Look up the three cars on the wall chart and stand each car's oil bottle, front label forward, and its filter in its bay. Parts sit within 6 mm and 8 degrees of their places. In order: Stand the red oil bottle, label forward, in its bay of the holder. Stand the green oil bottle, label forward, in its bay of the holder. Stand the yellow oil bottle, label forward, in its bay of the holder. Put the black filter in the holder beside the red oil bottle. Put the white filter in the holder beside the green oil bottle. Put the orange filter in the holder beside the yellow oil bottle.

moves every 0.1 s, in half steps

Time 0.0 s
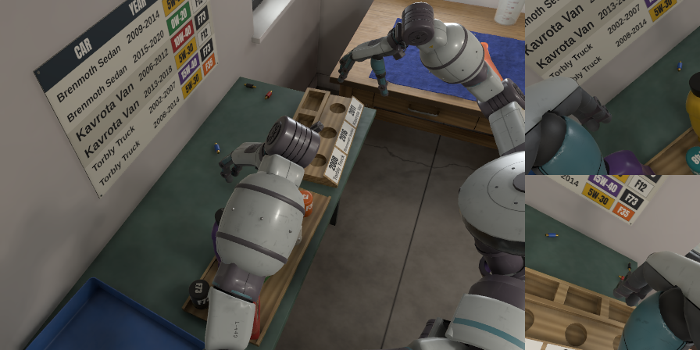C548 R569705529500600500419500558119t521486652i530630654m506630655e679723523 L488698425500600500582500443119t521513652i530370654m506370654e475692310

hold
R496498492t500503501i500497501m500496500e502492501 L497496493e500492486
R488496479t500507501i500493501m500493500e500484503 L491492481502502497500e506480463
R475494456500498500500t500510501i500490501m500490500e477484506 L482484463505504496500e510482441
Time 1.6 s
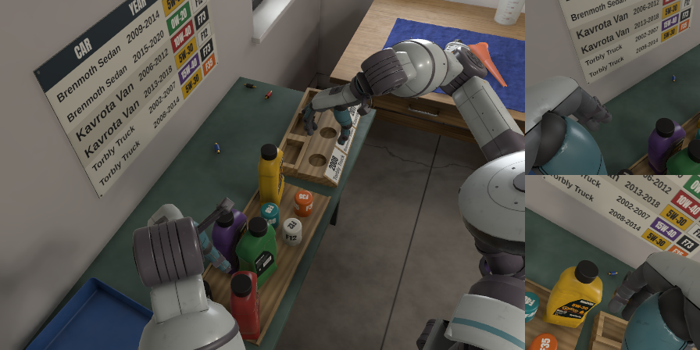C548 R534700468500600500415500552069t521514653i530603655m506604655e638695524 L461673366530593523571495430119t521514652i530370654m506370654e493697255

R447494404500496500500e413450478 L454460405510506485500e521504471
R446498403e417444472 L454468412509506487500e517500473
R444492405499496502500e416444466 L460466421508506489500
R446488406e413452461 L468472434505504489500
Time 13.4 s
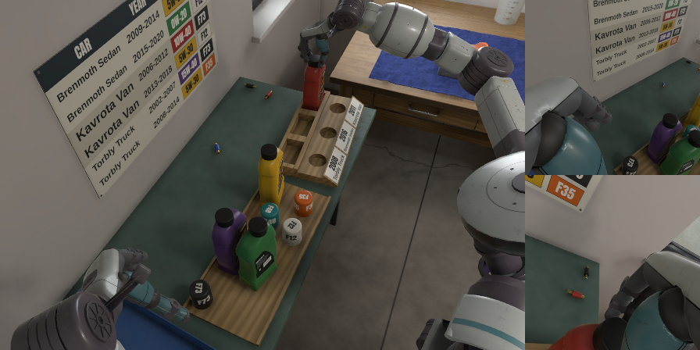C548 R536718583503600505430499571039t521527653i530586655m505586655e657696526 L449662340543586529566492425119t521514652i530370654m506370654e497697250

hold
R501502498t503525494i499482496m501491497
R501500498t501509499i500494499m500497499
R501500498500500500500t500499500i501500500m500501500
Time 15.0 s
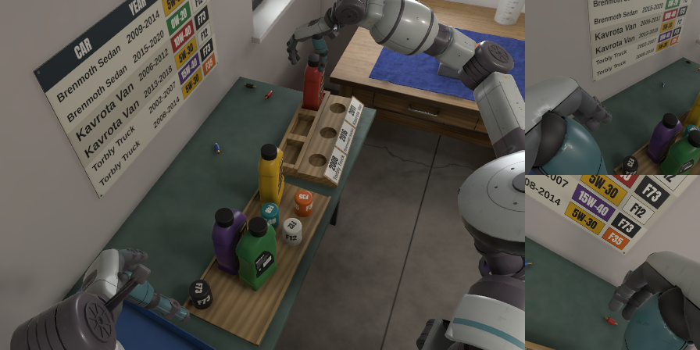C548 R527700552501600505414498551072t521512653i530604655m506605654e655691525 L449662340543586529566492425119t521514652i530370654m506370654e497697250

R471482392497476500500e487488498
R471490392497476500500
R468496392498476499500
R468496392498474499500
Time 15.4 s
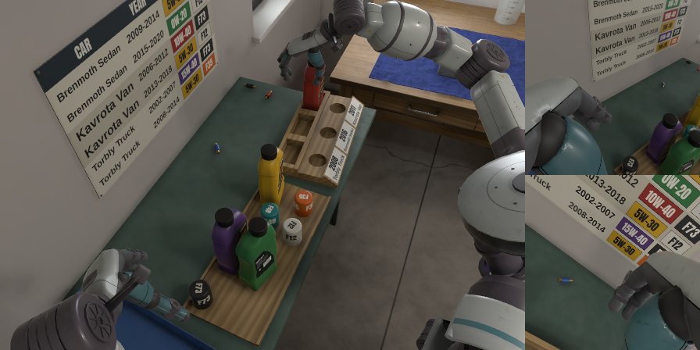C548 R521698528500600505406498535072t521512653i530604655m506605654e652690525 L449662340543586529566492425119t521514652i530370654m506370654e497697250

R469500391496474499500
R471500392496476499500e468492497
R469500391497476500500e466488496
R471498392497476500500
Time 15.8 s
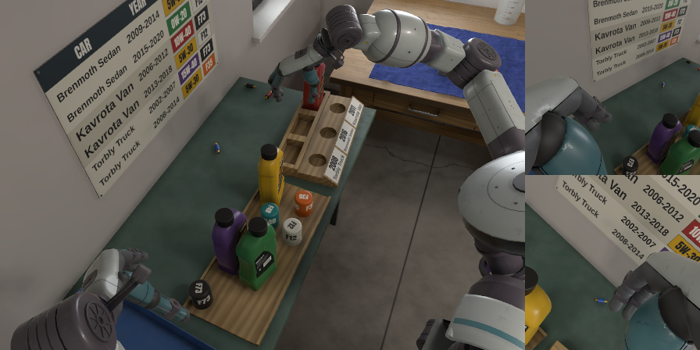C548 R515698505499600504402499518072t521512653i530604655m506605654e645688524 L449662340543586529566492425119t521514652i530370654m506370654e497697250

R469496391497476500500
R470492393498476499500
R470490393498474499500
R471488392497474500500e443486487
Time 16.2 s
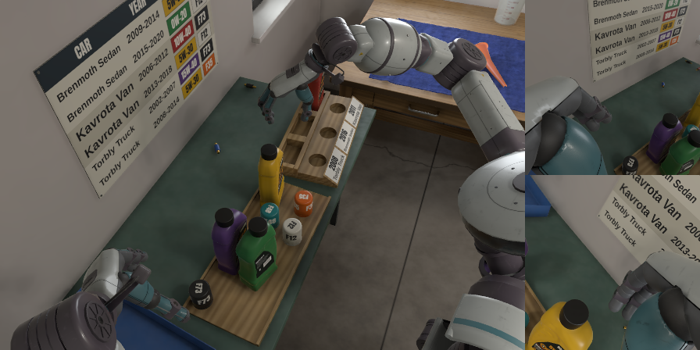C548 R508696482499600503400499499072t521512653i530604655m506605654e634687523 L449662340543586528566492425119t521514652i530370654m506370654e497697250

R471488392497476500500e444482485
R470488393498476499500
R470488393498476499500
R468492392497476500500
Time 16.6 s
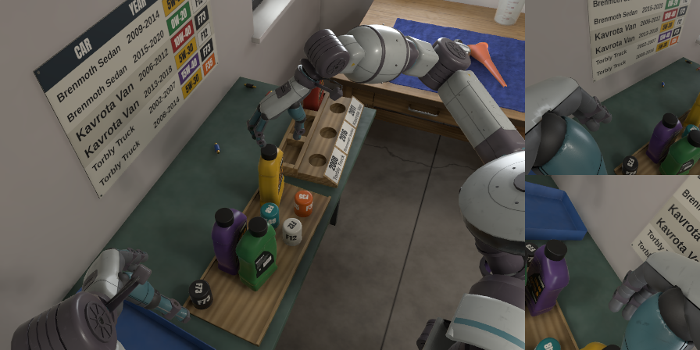C548 R502694459499600503402500482072t521512653i530604655m506605654e620683519 L449662340543586528566492425119t521514652i530370654m506370654e497697249

R469496391497476500500e434492476
R471504392498476499500e432490472
R470508393498476499500e433492470
R470516393497476500500
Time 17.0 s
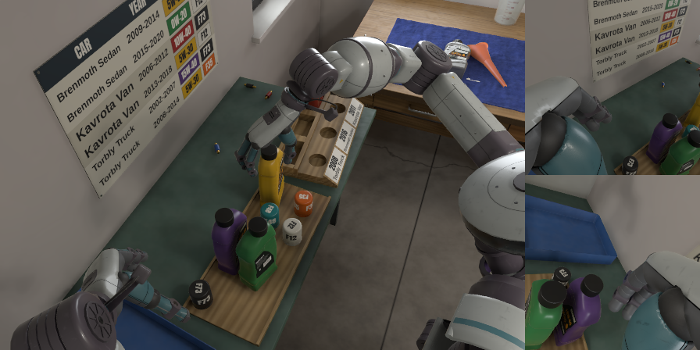C548 R496695435500600502407500464072t521512653i530604655m506605654e605681513 L449662340543586528566492425119t521514652i530370654m506370654e497697250

R470526396497476500500
R471534402500478500500
R474540411500480500500
R480540427497482500500
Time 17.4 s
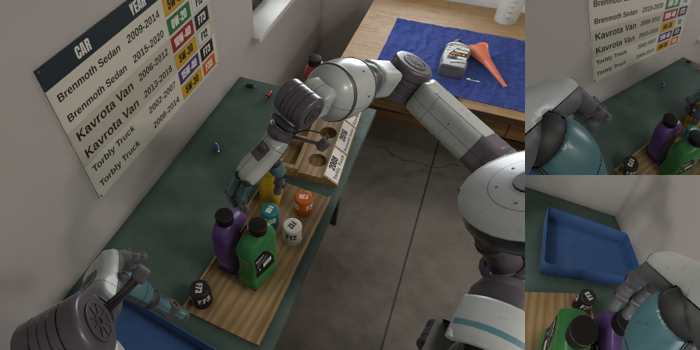C548 R490702415500600502414500450072t521512653i530604655m506605654e591684505 L449662340543586528566492425119t521514652i530370654m506370654e497697250

R486540446497486500500
R493534468e484510491
R498524486500496500500e496508499
R501510496e497504500 Le497500500
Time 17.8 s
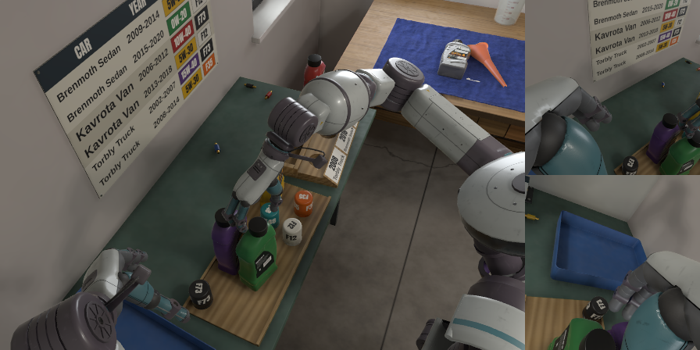C548 R489708409500600501416500445072t521512653i530604655m506605654e586687503 L449662340543586529566492425119t521514652i530370654m506370654e496697250

R498504499
hold
hold
hold
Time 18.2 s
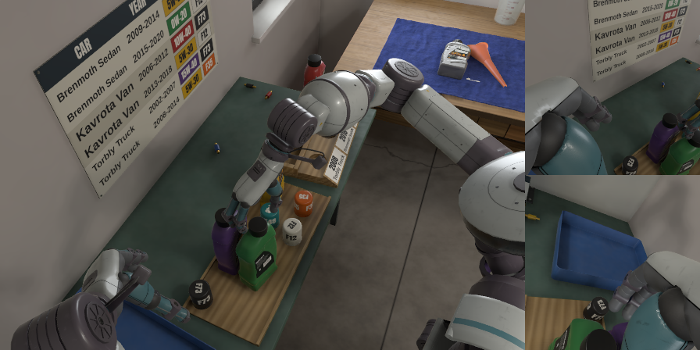C548 R488709409500600501417500445072t521512653i530604655m506605654e586688502 L449662340543586529566492425119t521514652i530370654m506370654e497697250

hold
R500502503
R500502503
hold
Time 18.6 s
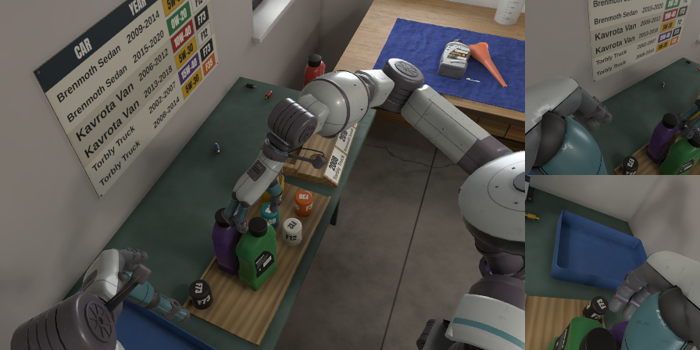C548 R488709409500600501417500445072t521512653i530604655m506605654e586688503 L449662340543586529566492425119t521514652i530370654m506370654e497697250

hold
R500510500t500503500i500497500m500497500
R498520499499502502500t500505500i500495500m500495500
R498530499t500505500i500495500m500495500 L500500500
R500534500t500504500i500495500m500495500
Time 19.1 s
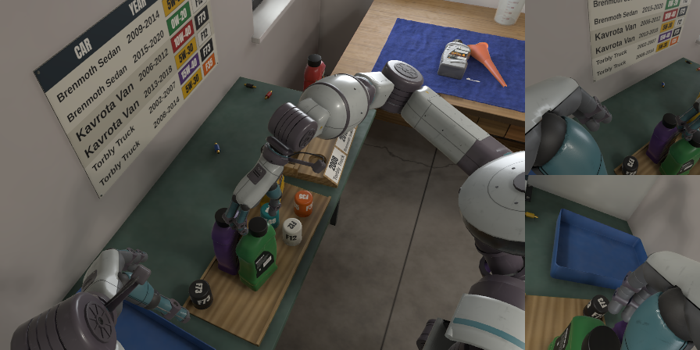C548 R488713409499600500416499446064t521516653i529600655m506600654e586690503 L449662340543586529566492425119t521514652i530370654m506370654e497697250

R503534500t500504500i500495500m500495500
R500528500498500499500t500504500i500495500m500495500
R500518500t500504500i500495500m500495500
R500512500t500504500i500495500m500495500
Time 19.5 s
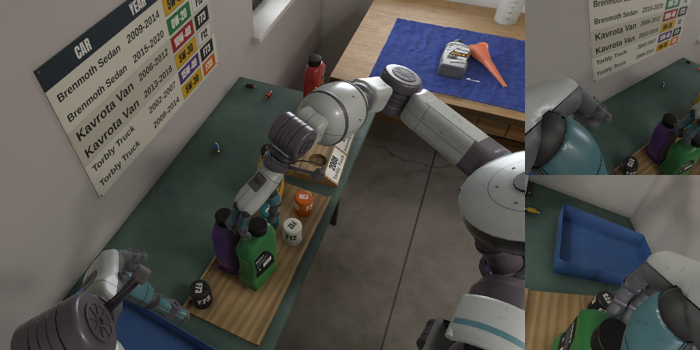C548 R488718409500600500416500446055t521520653i529595655m506595654e587694504 L449662340543586529566492425119t521514652i530370654m506370654e497697250

R500506500t500504500i500495500m500495500
Rt500504500i500495500m500495500
Rt500504500i500495500m500495500
R500502500t500504500i500495500m500495500
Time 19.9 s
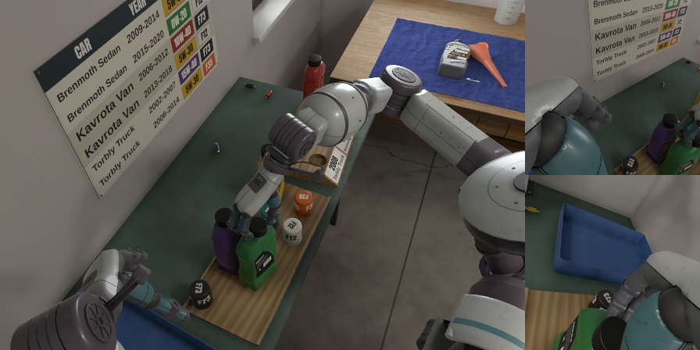C548 R488719409499600500416499446043t522524653i529588655m506588655e587694504 L449662340543586529566492425119t521514652i530370654m506370654e497697250

Rt500501500i500499500m499500500
Rt501512498i500493498m500497499
Rt502525494i500485496m500493497
Rt503533491i500479494m501489496
Rt503531491
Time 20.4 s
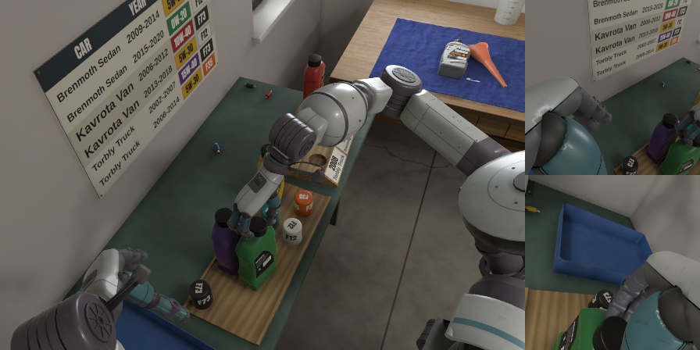C548 R488720409499600500416499446039t521527653i530587654m506587654e587694504 L449662340543586529566492425119t521514652i530370654m506370654e497697250

Rt503532491i500478494m501488497
R501498498
R503488500500502500500
R504472501500504500500
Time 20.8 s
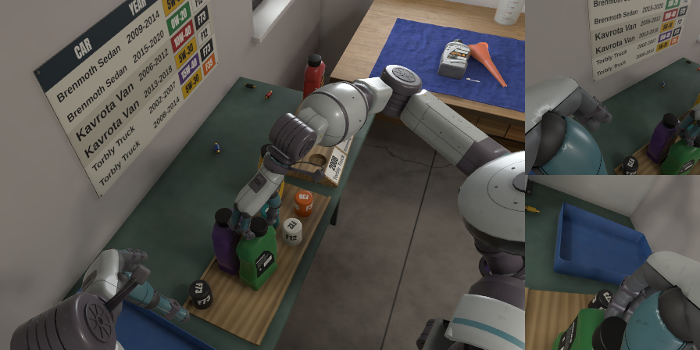C548 R488719409500600500416500447039t521527653i531586654m506586655e587694504 L449662340543586529566492425119t521514652i530370654m506370654e497697250

R513450506500510500500
R525432510500518500500
R543418518502526501500e538438512
R556418525500530503500e549438517
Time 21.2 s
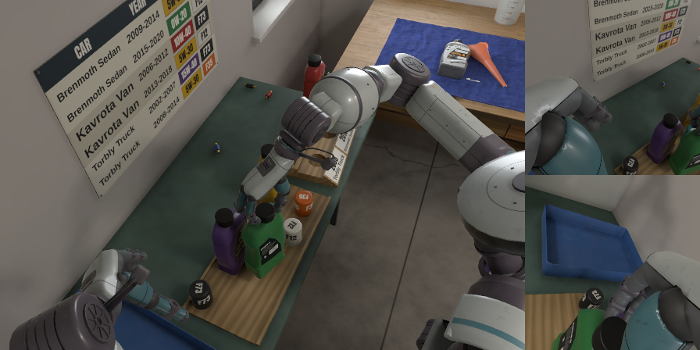C548 R495706412499600500408499460039t521527653i531586654m506586655e591686506 L449662340543585529566492425119t521514652i530370654m506370654e497697250

R563426532499534502500e559440520
R565438536498538499500
R563446542500538500500
R561450545500538500500
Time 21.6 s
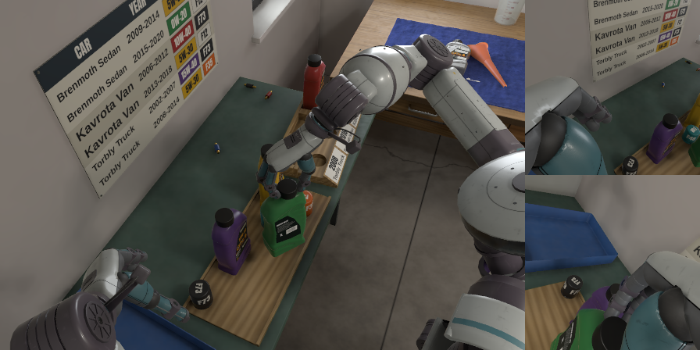C548 R507695419499600500402499483039t521527653i531586655m506586655e604675510 L449662340543586529566492425119t521514652i530370654m506370654e497697250

R559456548500538500500
R557460552501538498500
R551468556501538498500e560470512
R545474561500538500500e559472510
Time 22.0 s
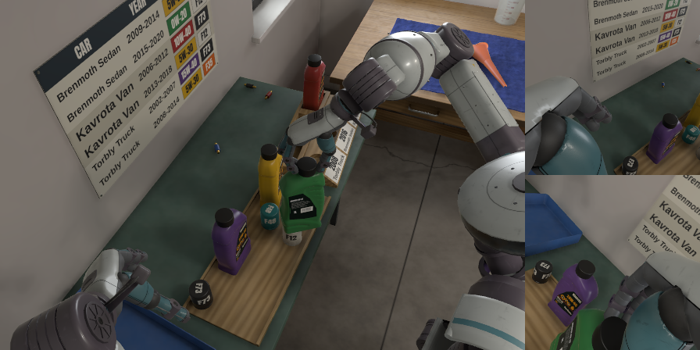C548 R520688432499600499401499514039t521527653i531586655m506586655e617669513 L449662340543586529566492425119t521514652i530370654m506370654e497697250

R539478566502538501500e560480512
R533480572502538501500e549488510
R527488573501538498500e545492509
R522492574501538498500e539494508
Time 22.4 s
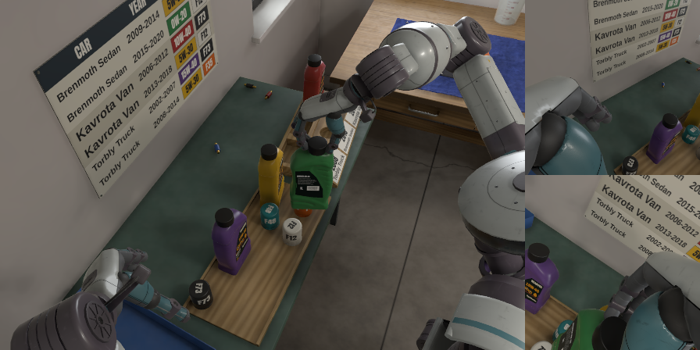C548 R526685447498600499409499541039t521527653i531586655m506586655e628666516 L449662340543586529566492425119t521514652i530370654m506370654e497697250

R518494576503538500500t504532491i498479494e537494506
R513494575503538500500
R511496576503538500500
R507494578502538501500
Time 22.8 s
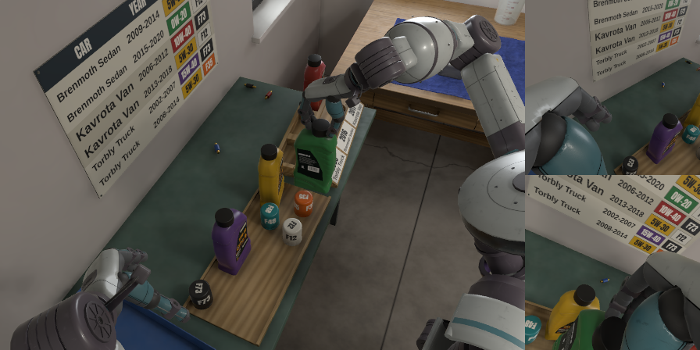C548 R529685463498600500424498565039t522527653i529586655m506586655e635666517 L449662340543586529566492425119t521514652i530370654m506370654e497697250

R504494578502538501500
R504494578503538500500
R502492577503538500500e508492499
R501490576503538500500e504492498
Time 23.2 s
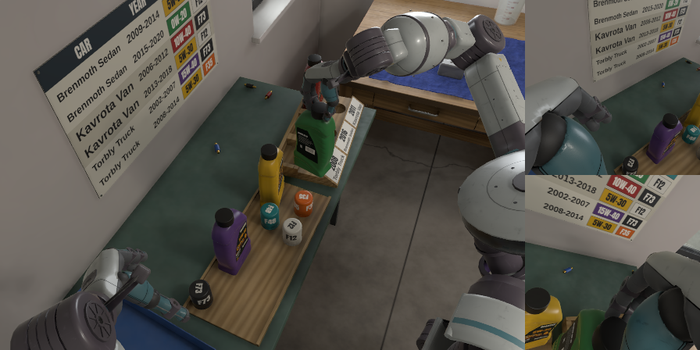C548 R530685480498600501445498584039t522527653i529586655m506586655e638667518 L449662340543586529566492425119t521514652i530370654m506370654e497697250

R501488576503538500500e501494498
R499490578503538500500e501494498
R498492579503540500500e497494498
R497492578503540500500e492494497
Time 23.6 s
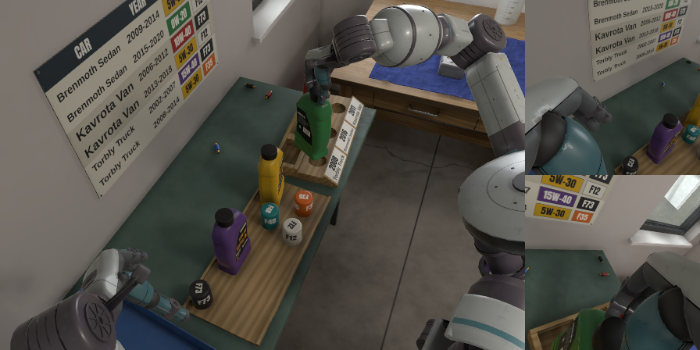C548 R530684497498600501472498596039t522527653i529586655m506586655e638666517 L449662340543586529566492425119t521514652i530370654m506370654e497697250

R496494575503538500500e490496498
R496496575503538500500e490496498
R493502576503538500500e490486493
R491506576503538500500e491476489
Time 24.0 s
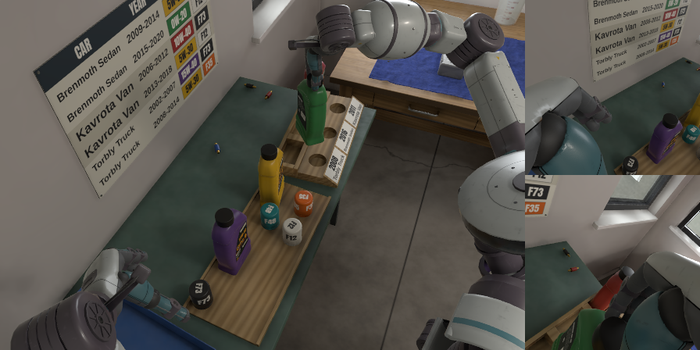C548 R529685513498600502499498600039t522527653i529586655m506586655e636665517 L449662341543586528566492425119t521514652i530370654m506370654e497697250

R491510576503538500500e488472486
R491516576503538500500e482478487
R492520575503538500500e476484488
R489526575503538500500e471490489
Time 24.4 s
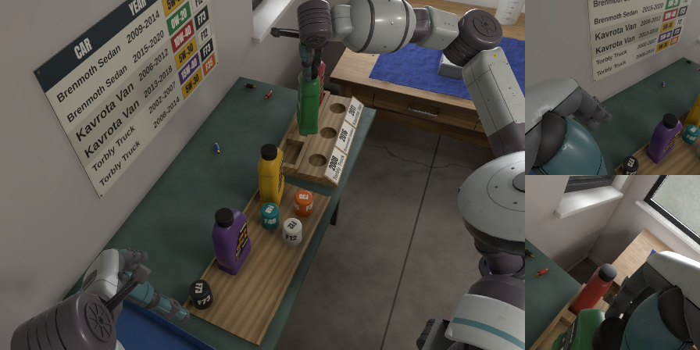C548 R527690530499600502527498596039t522527653i529586655m506586655e633661514 L449662340543586529566492425119t521514652i530370654m506370654e497697250

R489530575503538500500e466490489
R488534572503538500500e462494488
R490534564503534500500e462502491
R491534555504528498500e463510494
